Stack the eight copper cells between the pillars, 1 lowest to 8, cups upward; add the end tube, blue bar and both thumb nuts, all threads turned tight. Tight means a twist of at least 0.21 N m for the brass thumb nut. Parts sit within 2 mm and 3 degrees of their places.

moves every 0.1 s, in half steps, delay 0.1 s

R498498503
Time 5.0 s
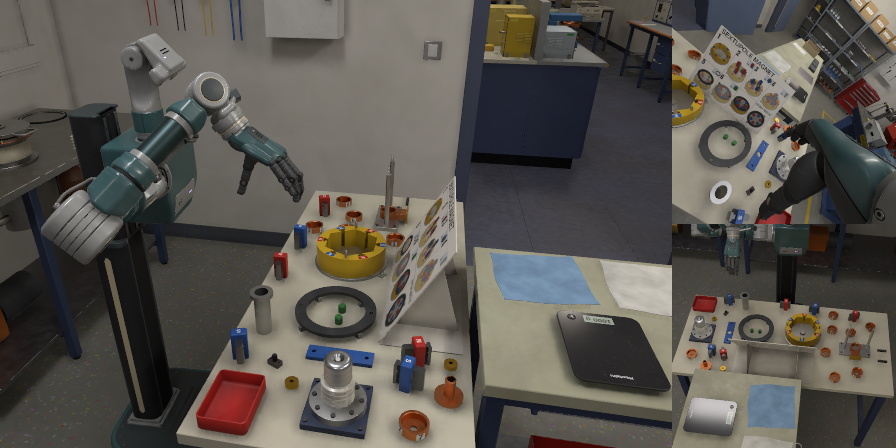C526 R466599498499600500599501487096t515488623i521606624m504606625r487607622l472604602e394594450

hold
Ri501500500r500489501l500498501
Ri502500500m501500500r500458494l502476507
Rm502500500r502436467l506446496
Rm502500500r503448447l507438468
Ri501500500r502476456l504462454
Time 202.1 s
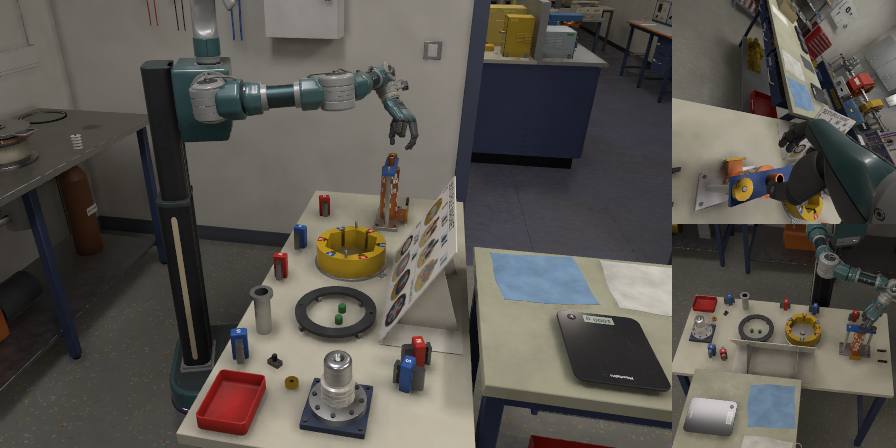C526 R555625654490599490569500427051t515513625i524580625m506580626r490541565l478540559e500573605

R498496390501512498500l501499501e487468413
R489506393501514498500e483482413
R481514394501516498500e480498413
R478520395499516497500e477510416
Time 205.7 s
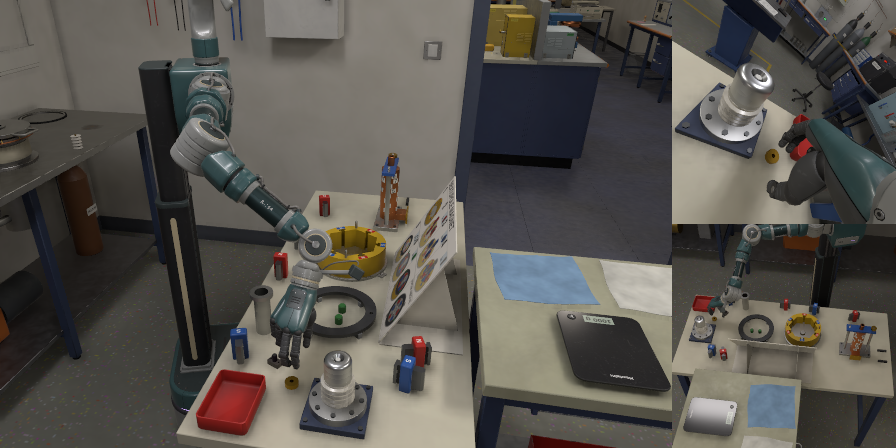C526 R481676463499600501461500408051t515514625i524580625m506580626r490541566l479539560e429583521

R486508485
hold
hold
hold
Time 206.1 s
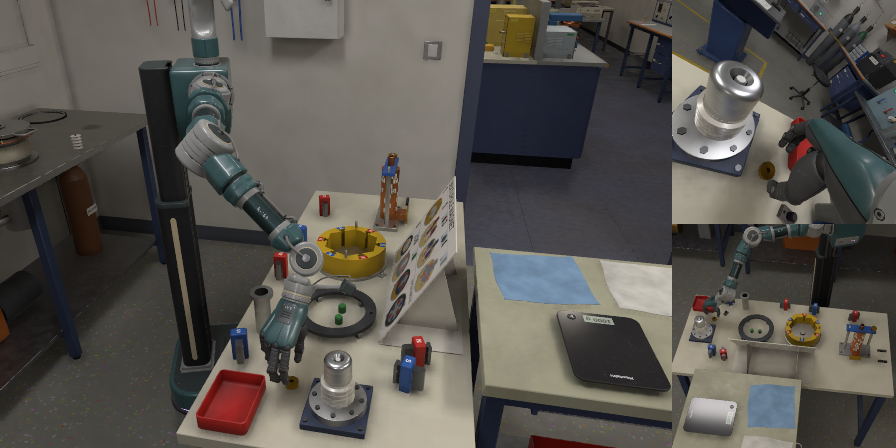C526 R478679458500600500459500409051t515514625i524580625m506580626r490541566l479539560e431584521

hold
R498498506
hold
R498498506
hold
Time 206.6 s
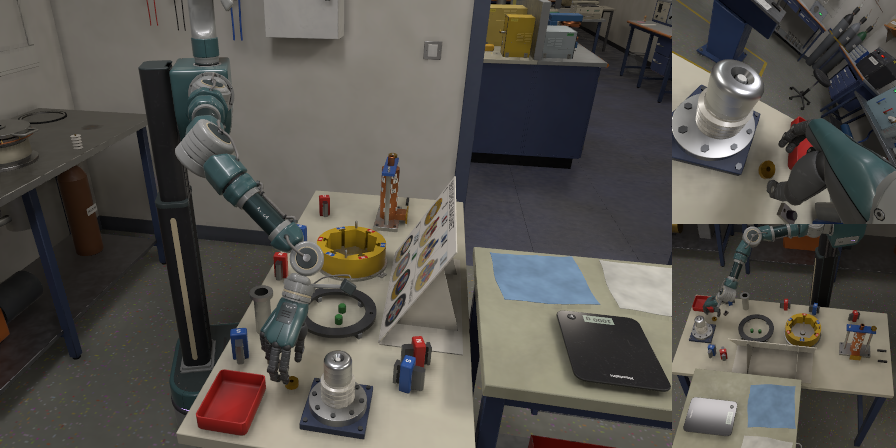C526 R478679458499600500459500409051t515514625i524580625m506580626r490541566l479539560e431584521

hold
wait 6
R501518503t500505500i500495500m500494500
R501538503
R502544504t500505500i500495500m500494500
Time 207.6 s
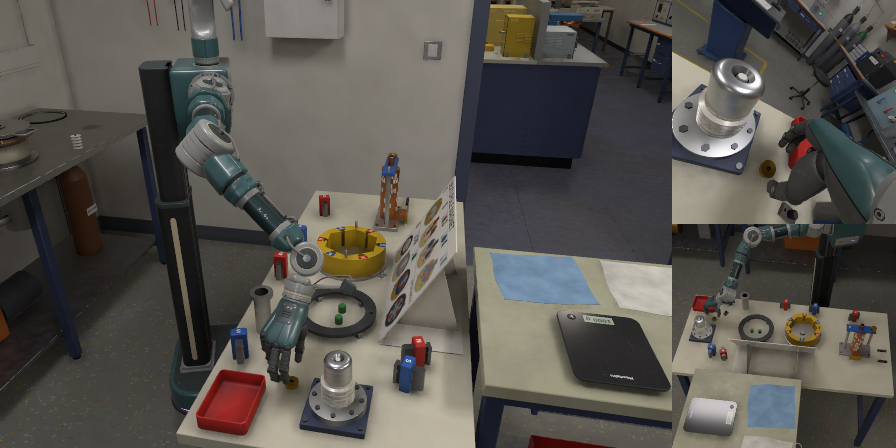C526 R478680458500600500459500409049t515515625i524579625m506578626r490541566l479539560e432584521

R498538503t500505500i500495500m500494500
R498526503t500505500i500495500m500494500
R496512502i500495500m500494500
Rt500505500i500495500m500494500
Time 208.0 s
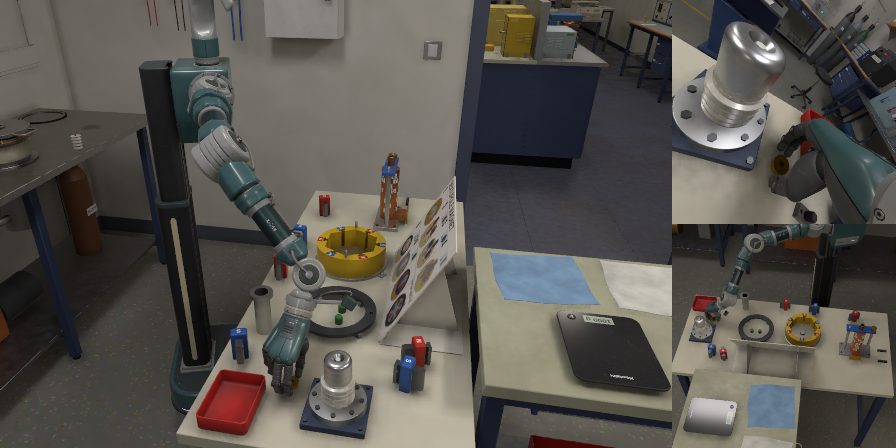C526 R479689458499600500459500409035t515521625i524572625m506570626r490541566l479539560e439588523

Rt500505500i500495500m500494500
Rt500506499i500495500m500494499
Rt500507499i500495500m500494499
Rt500502499i500495500m500499499
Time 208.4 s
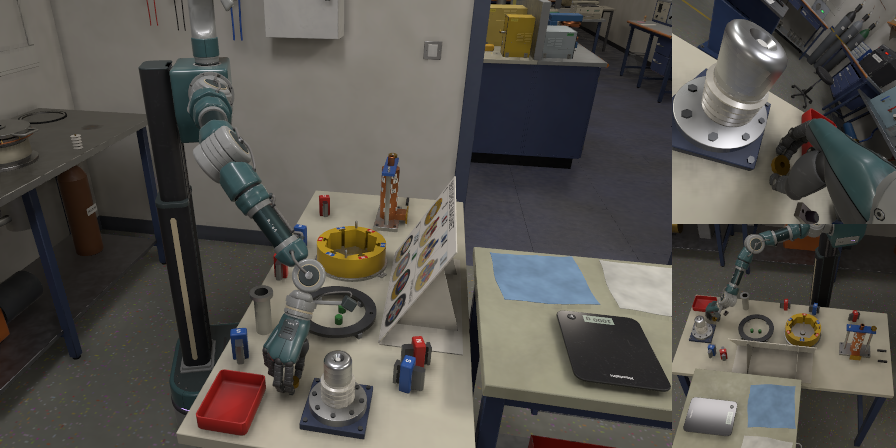C526 R479689458500600500459500409026t515524625i524566625m506564626r490541566l479539560e439588523

Ri500495500
Ri500495500
Ri500499500
Rt500508499i499498499m500497499r500500499l500500499
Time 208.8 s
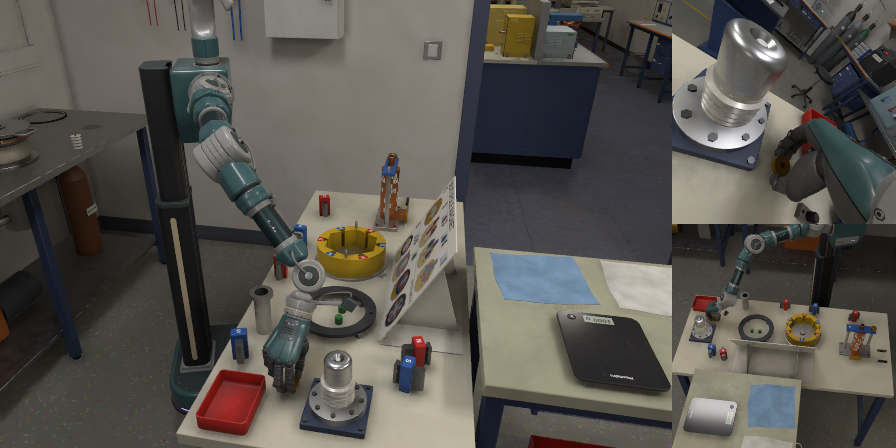C526 R479689458500600500459500409024t515523624i524561626m507563625r490541566l479539560e439588523

R497500505t501513497i499496498m500495498r500500497l500500497
Rt501517497i499494498m499493498l501500497
Ri499494498r500500497
R496498502t501515497r500500497l501501497
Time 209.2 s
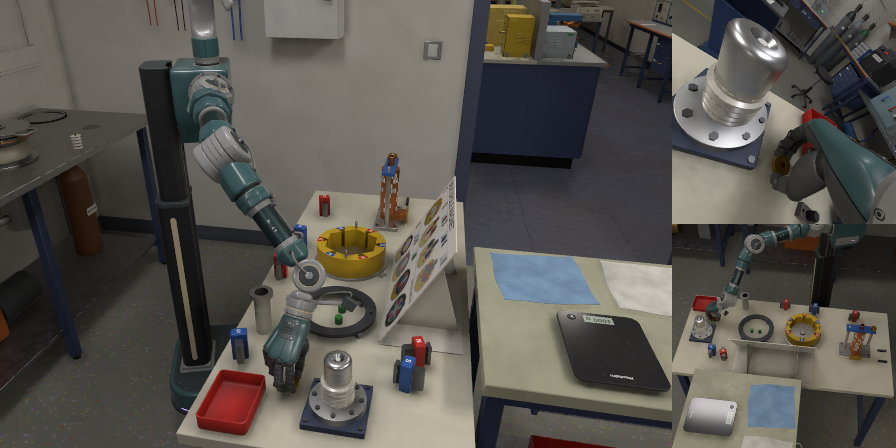C526 R479689458500600500459500409021t515525624i524560625m507563625r490540564l479539558e439588523

R499486509t501515496i499493498m500493497
R506472519500496500500r500500497
R518458541498490499500t501510498i499495499m500494498r500500497l500500498
R527450563498484499500l500500498
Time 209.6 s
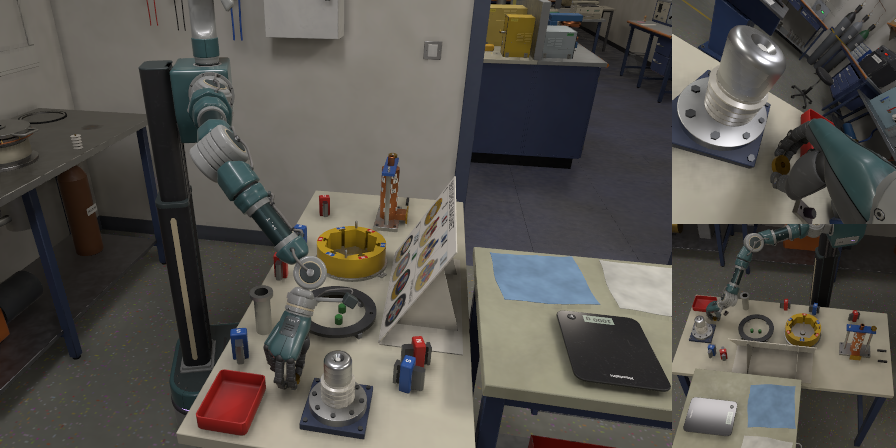C526 R480687460500600500460500409021t515526624i524560625m506563625r490540561l479540555e437587522

R536448578500480500500t501512497i498494498r500501497l500500498
R541452584500478500500t501514497m500493497l500501498
R544456588500478500500t501515496i499493498m500492497
R545458589502478501500r499501499
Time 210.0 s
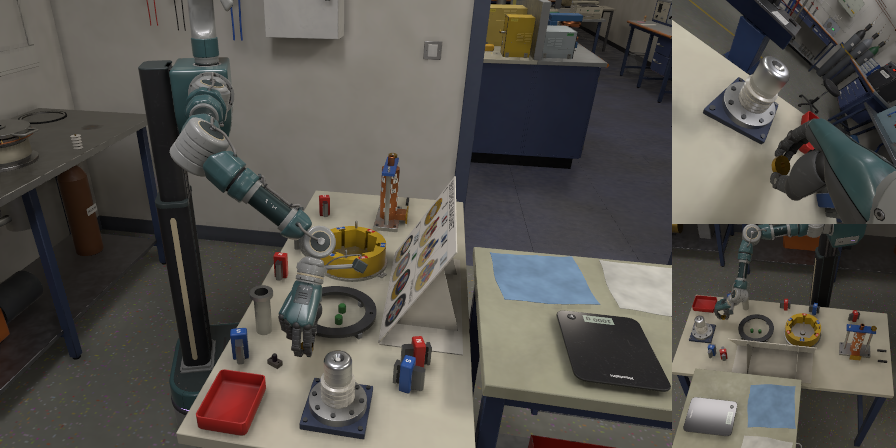C526 R488677475500600499473499404021t515525624i523560625m506562625r491541558l479540552e428582520

R544460591502478501500r499501499l500501499
R543462593501476498500
R540464593501476498500
R538466592500476500500
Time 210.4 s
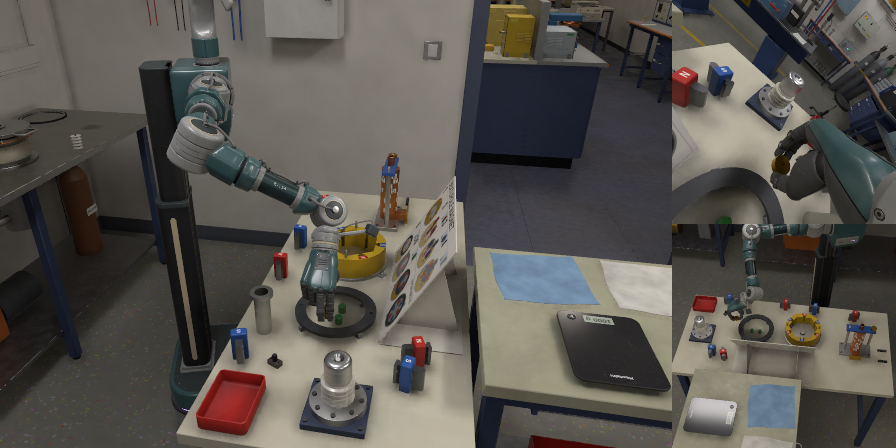C526 R498668494500600499489499401021t515526624i524560626m507563626r490542556l478541551e426582520

R539466595502478501500
R538468597502478501500
R535468597500476500500
R532470598500476500500
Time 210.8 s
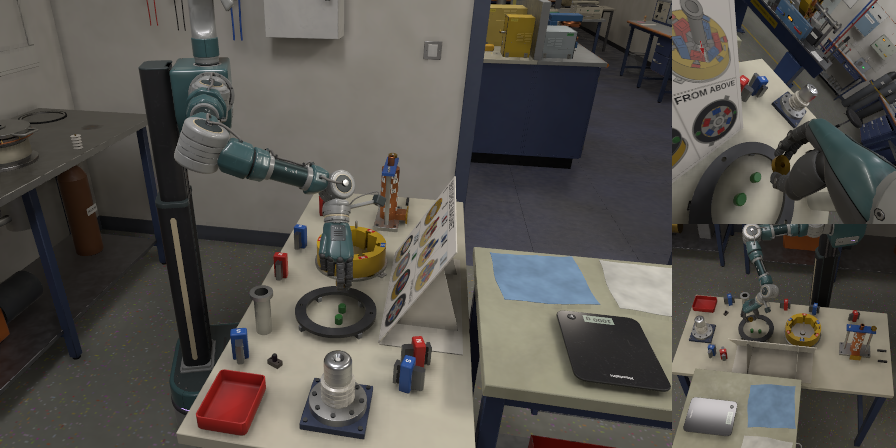C526 R507661514500600500506500400021t515526624i524560626m507563626r490542556l478541551e430582521

R528472600500476500500
R530474601500476500500
R527474601502476501500
R527474601503476499500e549498514
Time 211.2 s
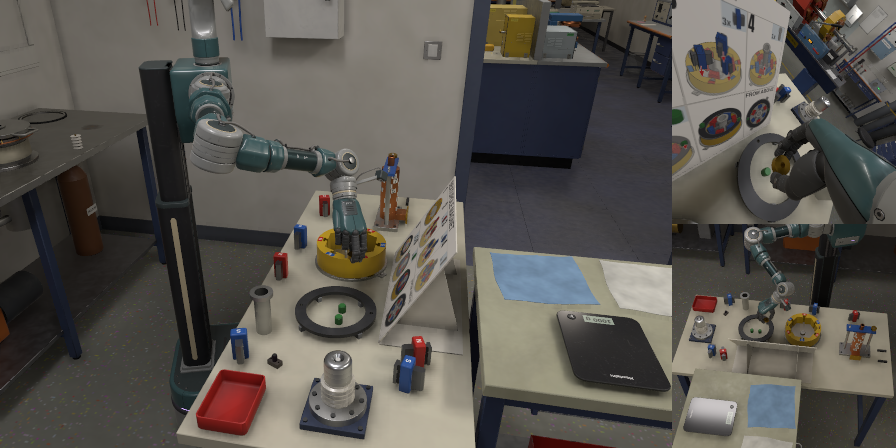C526 R514655535500600499524499403021t515526624i524560626m507563626r490542556l478541551e438583523

R526476603501476498500e554494518
R526474603500474500500e557494523
R524476602500474500500
R526476600502476501500
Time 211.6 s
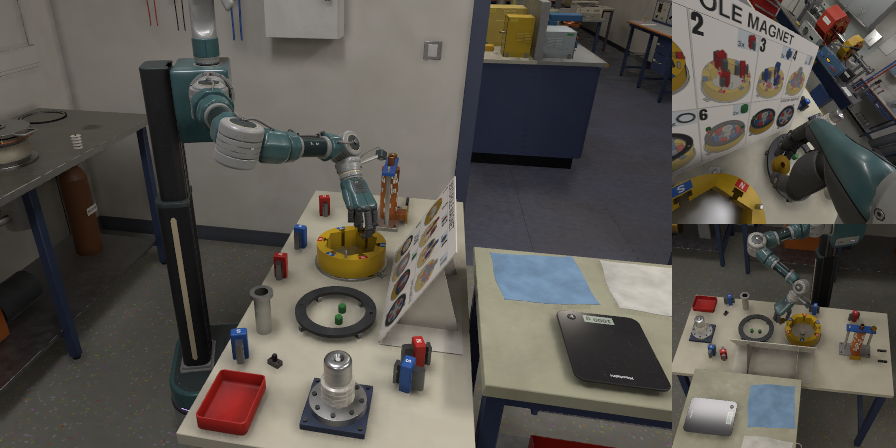C526 R521650556500600499542499409021t515526624i524560626m507563626r490542556l478541551e450583527

R524476602502476501500
R526474603500474500500
R526474603501476498500e561492542
R527476601501476498500e560490546
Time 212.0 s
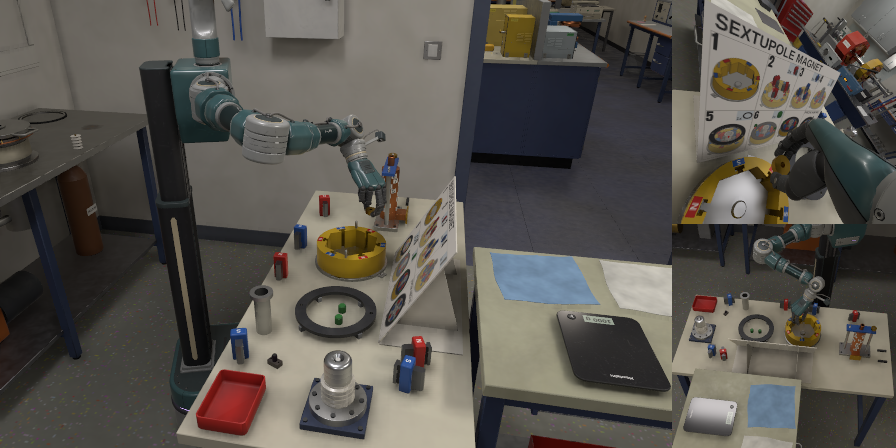C526 R527645578500600499558500418021t515526624i524560626m507563626r490542556l478541551e463582534

R527476601500476500500e560490551
R524476602500476500500e556492556
R524474602502476501500e554490559
R524474602502476501500
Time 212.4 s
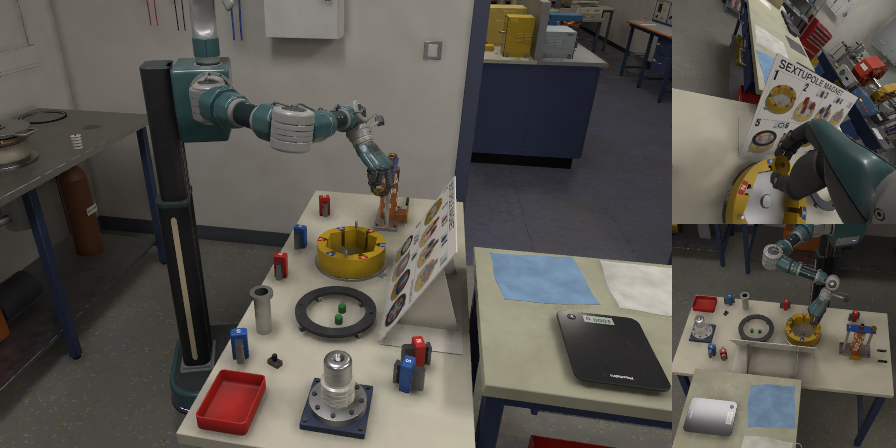C526 R533640599500600499571500430021t515526624i524560626m507563626r490542556l478541551e477580545

R526476603501478498500
R524478602501478498500
R524480599500478500500e542490570
R523482594500478500500e535490565
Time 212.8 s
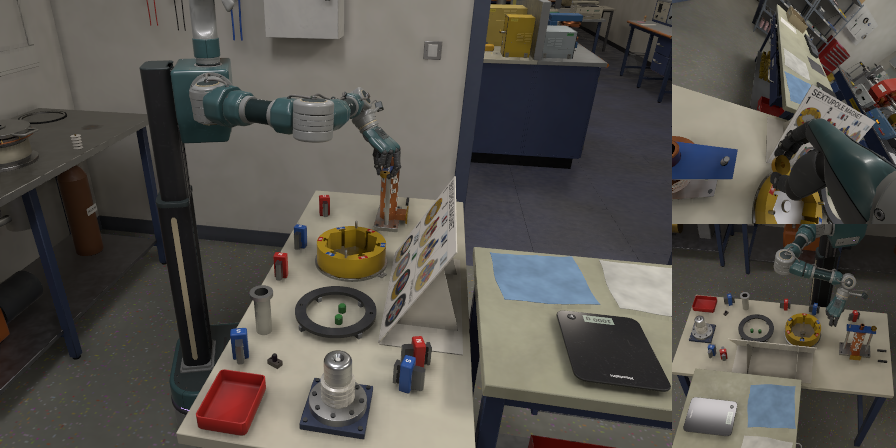C526 R540635621500600500582500443021t515526624i524560626m507563626r490542556l478541551e488579559

R518488573501484498500e523494548
R509496547501490498500
R502498521
R500498507500498500500
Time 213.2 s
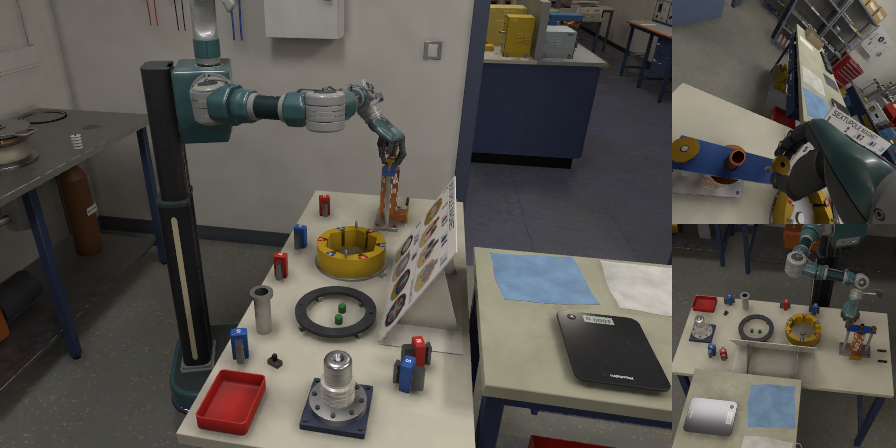C526 R544633637500600500588500453021t515526624i524560626m507563626r490542556l478541551e494577571

hold
hold
R496500502
hold
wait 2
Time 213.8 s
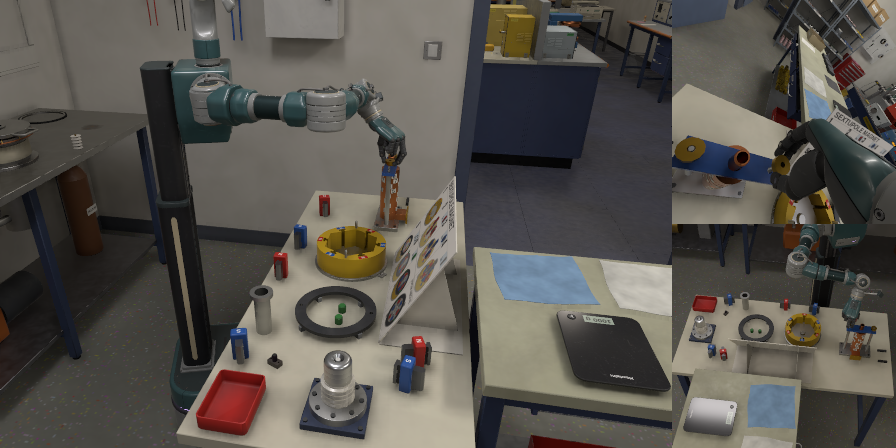C526 R544633637500600500589500454021t515526624i524560626m507563626r490542556l478541551e494577571

hold
hold
R497498501
hold
R497498501
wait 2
R496500502
R495502507
R494504508501500498500
R495506507
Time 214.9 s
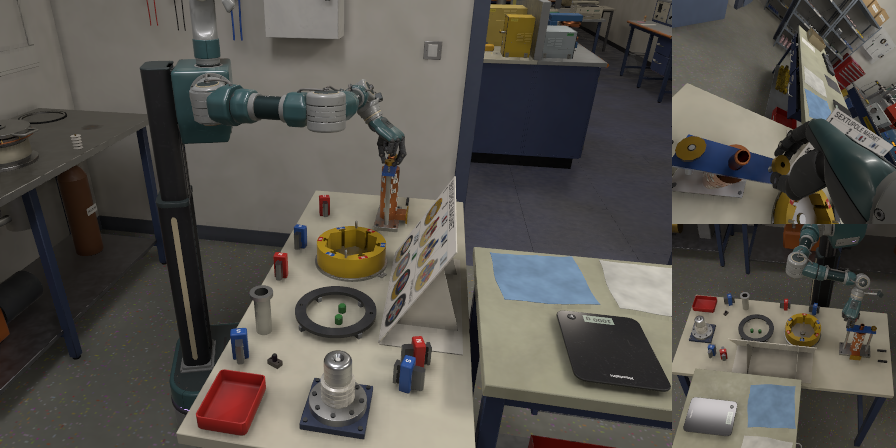C526 R544633638500600500589500454021t515526624i524560626m507563626r490542556l478541551e494577571

R496508502
R496508502
R498510503
R498510503
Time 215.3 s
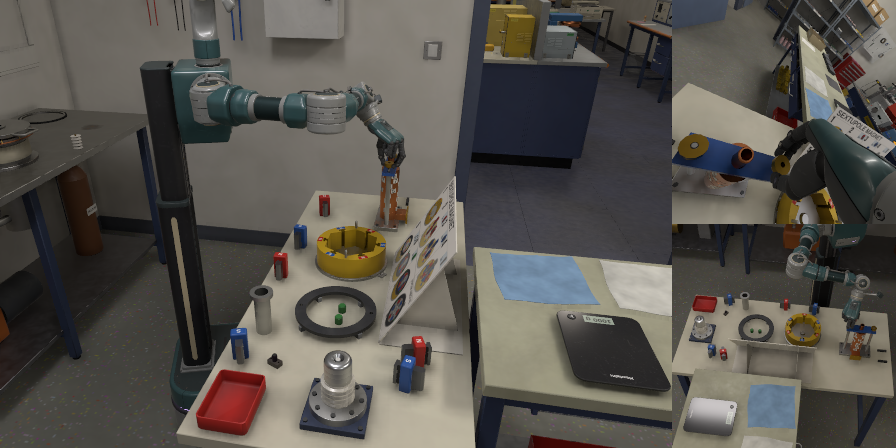C526 R544635638500600500589500454021t515526624i524560626m507563626r490542556l478541551e494579571

R499510502
R497510501
hold
R496502502
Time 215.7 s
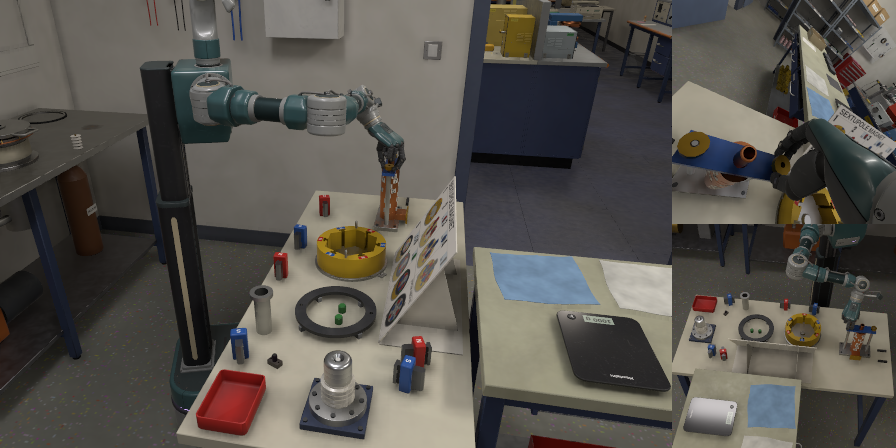C526 R544638638501600500589500454021t515526624i524560626m507562625r490542556l478541551e494580572

R499498502
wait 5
R496500502t501508498i499496498m500496498
Rt500501500i500499500m500499500
R498500503t500499500i500501500m500501500
Rt500499500i500502500m500502500
Rt500498500i500502500m500502500
Rt500498500i500503500m500503500
Rt500495500i500510500m500508500r500499502l500499502
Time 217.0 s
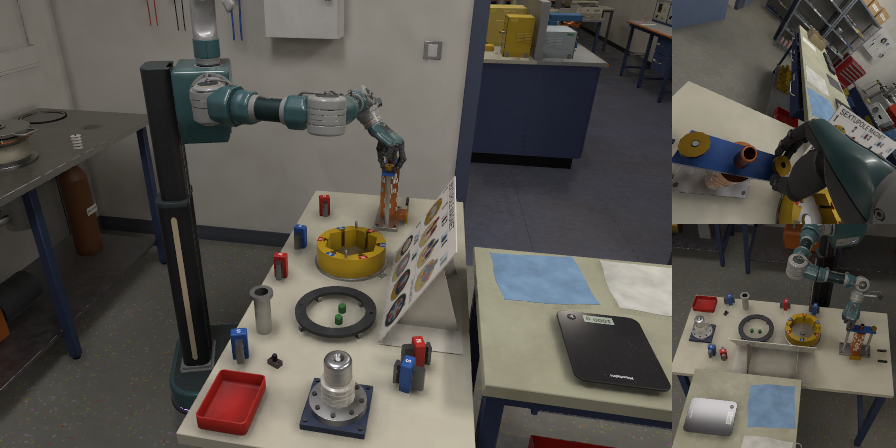C526 R544638638500600500589500454026t515523624i524562626m507565626r490542556l478541551e494580572

Rt500497500m500507500r500499506l500498505
Rt501500500r500499506l500499504
Rr500499503
R502498504t500502500r500500502l501500502
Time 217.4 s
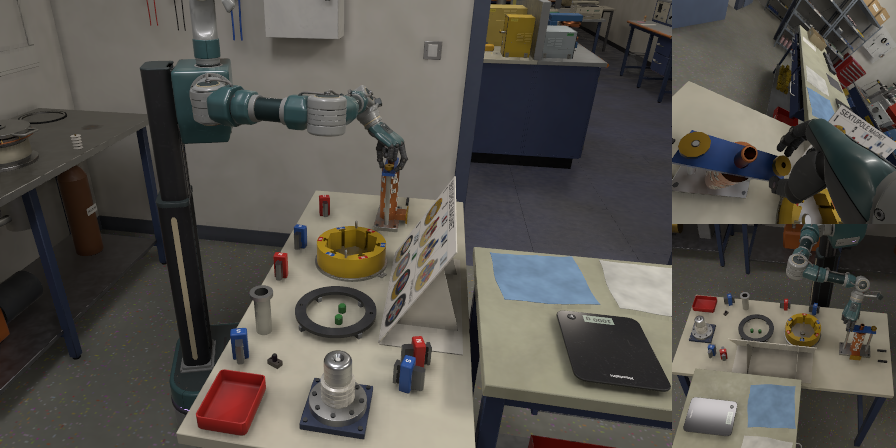C526 R544638638500600500589500454037t515520624i524572626m507572626r490541562l478540555e494580572

R514498507t500501500r500500502
R524500514r500500502l500500502
R531500519r500500502l500500502
R511500527r500500502
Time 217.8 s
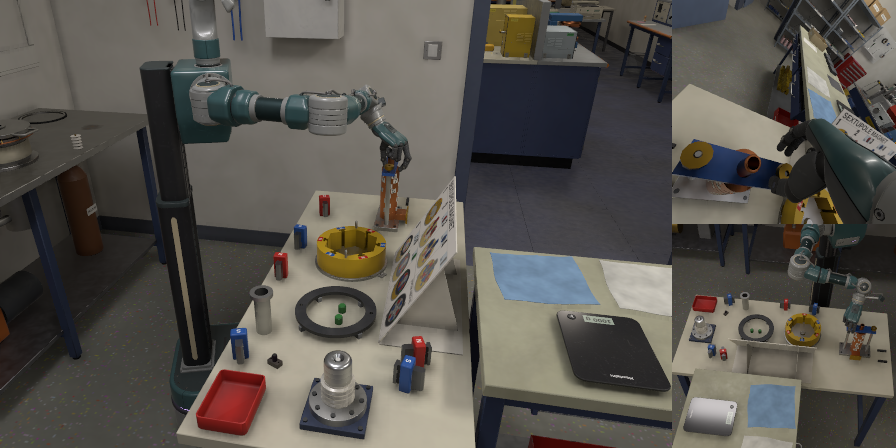C526 R548638640500600500589500454037t515520625i524572626m507572626r490540564l478540557e495580574

R462498544r500500502
R438498530l501500501e502496511
R456498482
R474498443l500499501
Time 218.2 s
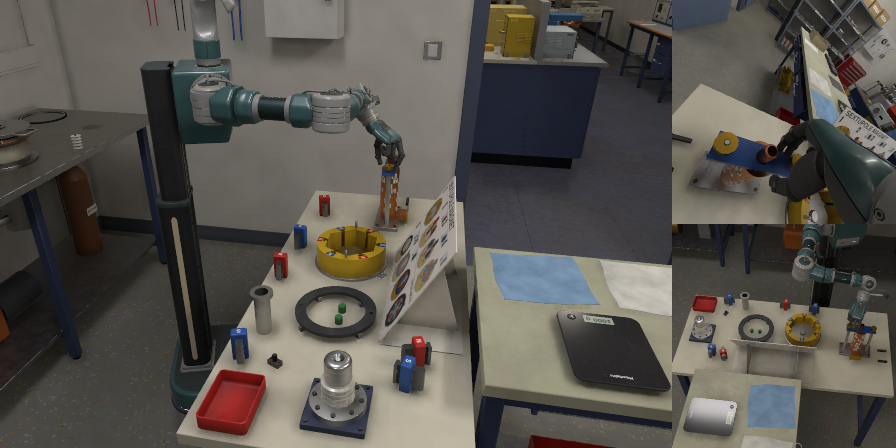C526 R542638646501600500589500454036t515521625i524572626m507573626r490540566l479540559e497580578

R462500432l500499501
R469500442m497491498
R521502456i497492499
R555502487i498492499m500499500
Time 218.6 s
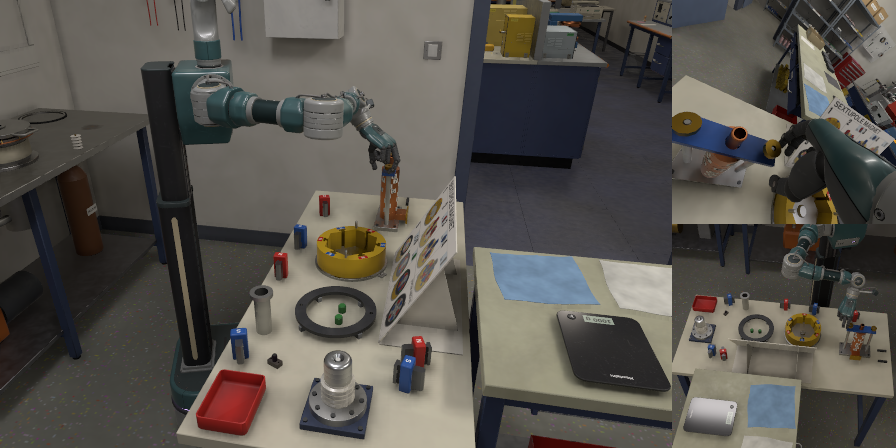C526 R538638633501600501589500454037t515521624i525575626m506572625r490540566l478539560e492580567

R540502527i499498500e514498529
R520502552e522498549
R530498552i500501500e521498554
R521500546t506504500
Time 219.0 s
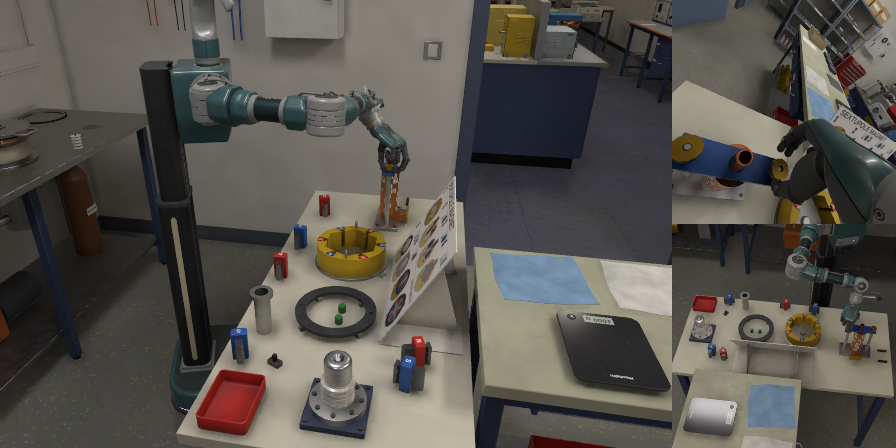C526 R546638638500600500589500454039t511518625i523571625m507572626r490540566l479539560e494580571

R475498551t504506500
R442498531t501502500
R455498481
R472498442t499499500
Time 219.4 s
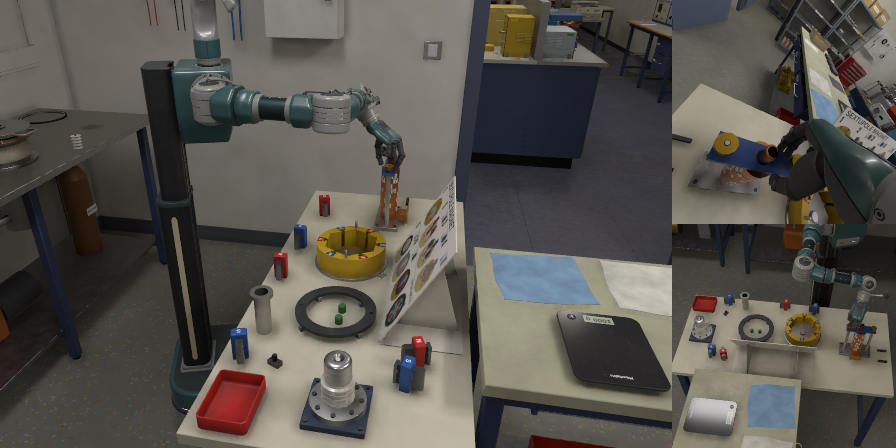C526 R542638646500600500589500455034t516523625i523571625m507572626r490540566l479539560e497581578

R462500432e474494436
R469500442m498491498
R521502459m499495499
R557500488i499494500m499499500
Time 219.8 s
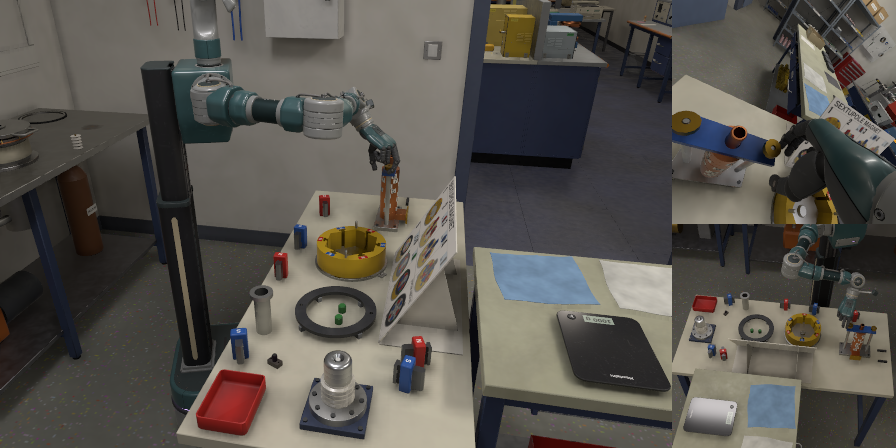C526 R538638633501600501589500454036t515522625i524574625m507571625r490540566l479539560e492580566

R541502528i500499500m500501500
R520500552
R529498554t504501500e519496550
R520498548t507504500
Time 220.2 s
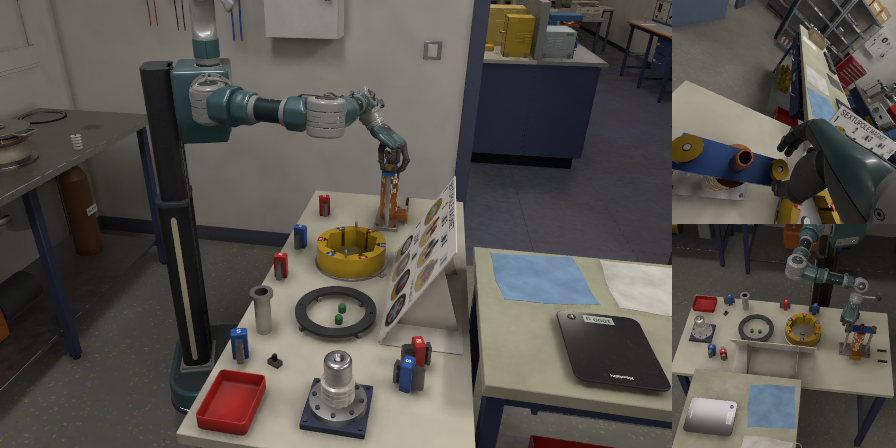C526 R546638638500600500589500454039t511517625i523571625m506572625r490540566l479539560e494581571

R473498549t505506499
R441500530t501502500
R456498482
R474498443
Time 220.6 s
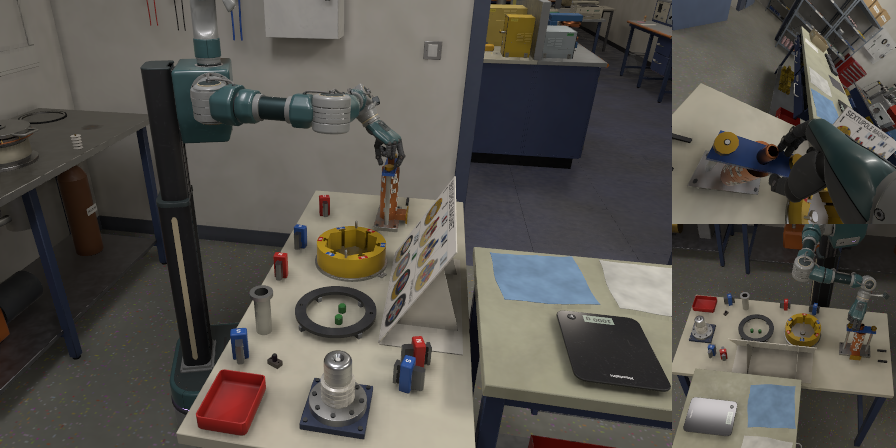C526 R542638646501600500589500455034t516522624i523572625m507572625r490540566l479539560e497581578

R462500432t499500500
R469500442m498491498
R521500459m499495499
R555500487i499494499m499499500
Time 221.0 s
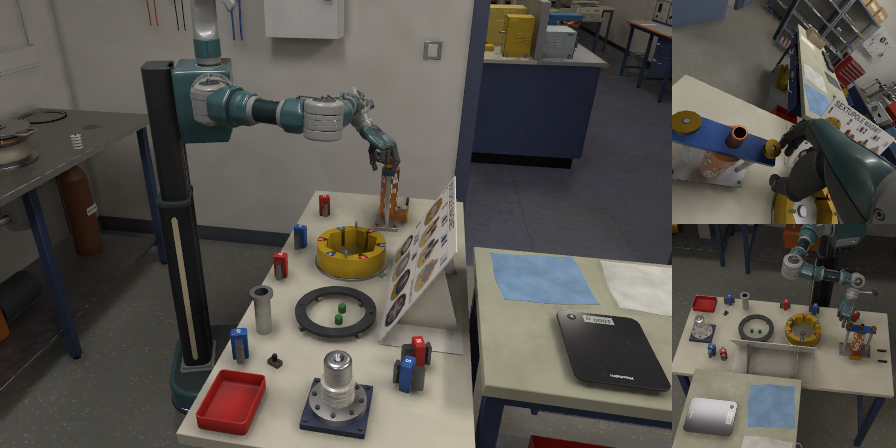C526 R538638633501600500589500454035t515522624i524574626m507571625r490540566l479539560e492581566

R540502527i500499500m500501500
R520500552
R529498554
R522498549t507504500e519490547
